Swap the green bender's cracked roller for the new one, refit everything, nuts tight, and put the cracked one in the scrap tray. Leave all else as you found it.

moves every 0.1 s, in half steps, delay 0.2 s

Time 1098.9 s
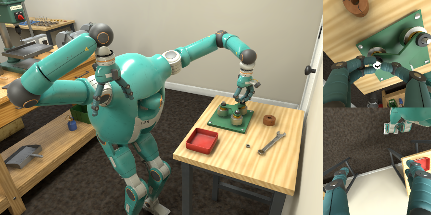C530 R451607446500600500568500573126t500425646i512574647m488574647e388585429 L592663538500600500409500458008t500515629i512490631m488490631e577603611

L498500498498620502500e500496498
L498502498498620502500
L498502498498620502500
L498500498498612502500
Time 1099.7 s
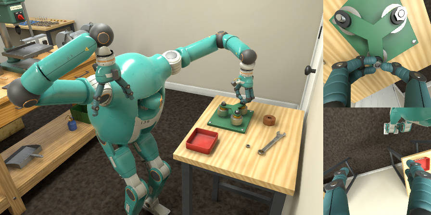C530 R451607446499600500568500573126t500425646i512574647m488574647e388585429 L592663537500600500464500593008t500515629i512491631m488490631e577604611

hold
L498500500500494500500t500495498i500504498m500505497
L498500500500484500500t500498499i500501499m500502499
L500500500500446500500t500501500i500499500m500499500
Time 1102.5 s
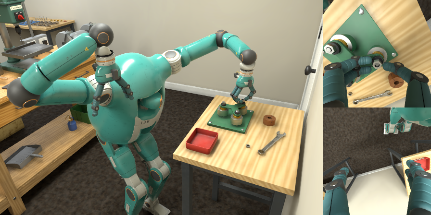C530 R451607446500600500568500573126t500425646i512574647m488574647e388584429 L592663537500600500590500544021t500520629i512482631m488481631e577602611

L498500500502390498500
L500500500500430498500
L500500500500474500500
hold
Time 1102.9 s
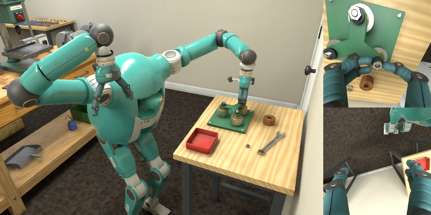C530 R451607446500600500568500573126t500425646i512574647m488574647e388584429 L592663537500600500526500597021t500520629i512482631m488481631e577601611

hold
Lt500496500i500504500m500504500
Lt500495500i500505500m500505500
Li500505500m500505500
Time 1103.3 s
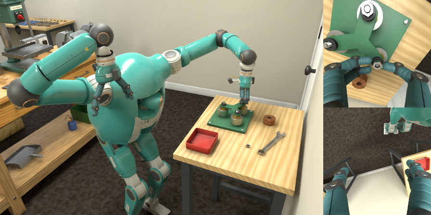C530 R451607446500600500568500573126t500425646i512574647m488574647e388584429 L592663537500600500514500599021t500520629i512482631m488481631e577602611

Lt500501500i500505500m500505500
Li500505500m500505500
Li500505500m500505500
Li500505500m500505500
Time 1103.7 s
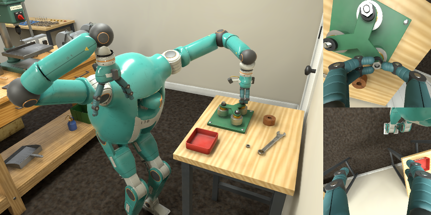C530 R451607446500600500568500573126t500425646i512574647m488574647e388584429 L592663538500600500515500599013t500518630i512487631m488487631e577602611

Li500500499m500505500
Lt500497499i500501499m500501499
Lt500494498i500503498m500502498
L500500502500508500500t500494497i500504498m500502497
L502500500500548500500t500495498m500503497
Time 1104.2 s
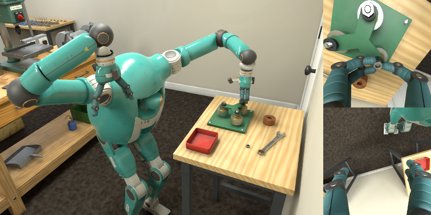C530 R451607446500600500568500573126t500425646i512574647m488574647e388584429 L592663537500600500515500599011t500518630i512490631m488491631e577602611

L502500500498594500500t500495498i500505498m500505497e498494500
L502498500498614502500
L502498500498618502500t500495498i500506498m500505498
L502498500498620500500t500495498i500506497m500506497
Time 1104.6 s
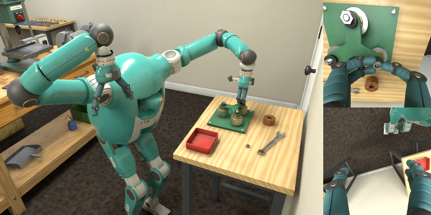C530 R451607446500600500568500573126t500425646i512574647m488574647e388584429 L592663538500600500558500582008t500516629i512490631m488491631e577601611

L502498498498620500500t500494498i500507497
L502500498500618500500i500508496m500507496
L502500498498618500500
L502500498498620502500t500494497e500496498
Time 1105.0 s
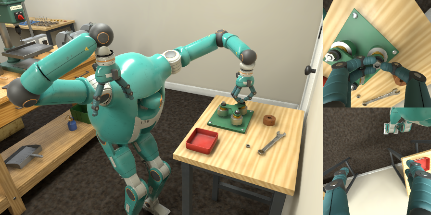C530 R451607446500600500568500573126t500425646i512574647m488574647e388584429 L592663538500600500600500507007t500515629i512490631m488491631e577602611

L500498498498620502500
L500498498498618500500
L500498498498618500500
L500498498500620500500
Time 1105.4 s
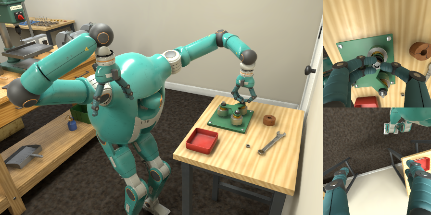C530 R451607446499600500568500573126t500425646i512574647m488574647e388584429 L592663538500600500568500427006t500515629i512491631m488491631e577602611

L500498498500620500500
L500498498498620502500
L500500498498620502500e499494496
L500500498498618502500
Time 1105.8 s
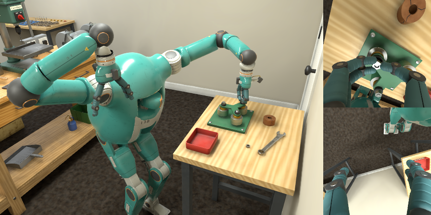C530 R451607446500600500568500573126t500425646i512574647m488574647e388584429 L592663537500600500486500401006t500515629i512491631m488491631e577603611

L500498498498618500500
L500498498498618500500
L500498498500620502500
L500498498500620502500
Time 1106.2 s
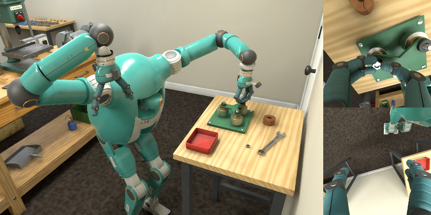C530 R451607446500600500568500573126t500425646i512574647m488574647e388585429 L592663537500600500414500448006t500515629i512492631m488491631e577602611

L500498498498620500500
L500498498498618500500
L500498498500618502500e500494498
L500498498500620502500
